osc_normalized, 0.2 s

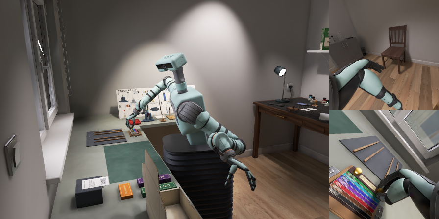R 424 -443 43, -1 -1 -100, 99 13 -1, 9, tips 12 28 104, 21 48 105, 4 50 105. L -48 628 116, 23 52 -82, 91 -42 -2, 81, tips 13 10 103, 18 -89 104, 3 -90 105. Base. Camera 316 1463 649, -9 -97 -24, -100 9 -2

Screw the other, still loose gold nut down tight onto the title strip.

[0.000, -0.002, -0.003, 0.002, 0.000, -0.353, 1.00, 0.000, 0.000, 0.000, 0.000, 0.000, 0.000, 0.000, 0.000, 0.000, 0.000, 0.000, 0.000, 0.000, 0.000, 0.000, -1.00, 0.000, 0.000, 0.000, 0.000, 0.000, 0.000, 0.000, 0.000, 0.000, 0.000, 0.000, 0.000]
